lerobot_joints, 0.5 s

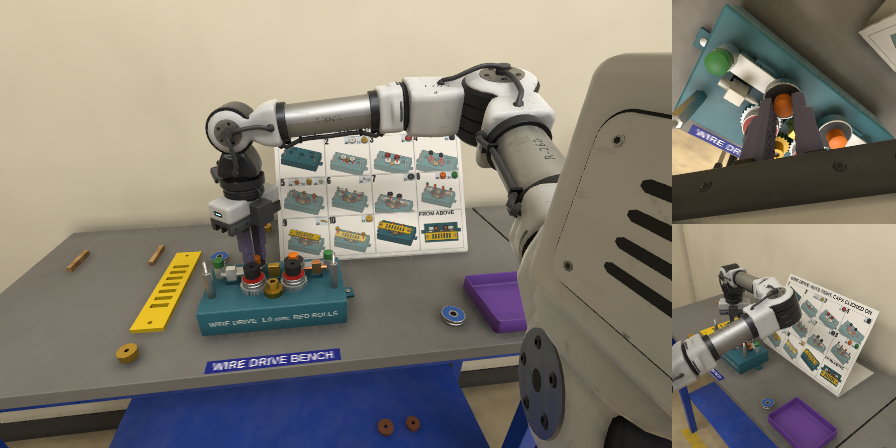R joints 19 107 -92 105 -75 84 35, 643 277 89, 1 0 -100, 77 -64 1, 17. Torso joints 605. Base. Camera 143 184 412, 88 -9 -47, -11 -99 -1
{"j1.pos": 18.7, "j2.pos": 106.9, "j3.pos": -91.6, "j4.pos": 105.0, "j5.pos": -74.5, "j6.pos": 84.2, "j7.pos": 34.9, "grip.pos": 15, "t1.pos": 604.7, "forward.pos": 0.0, "left.pos": 0.0, "turn_left.pos": 0.0}

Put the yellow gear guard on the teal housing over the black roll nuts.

{"j1.pos": 17.8, "j2.pos": 108.1, "j3.pos": -90.6, "j4.pos": 103.5, "j5.pos": -73.0, "j6.pos": 85.4, "j7.pos": 36.5, "grip.pos": 58, "t1.pos": 604.7, "forward.pos": 0.0, "left.pos": 0.0, "turn_left.pos": 0.0}
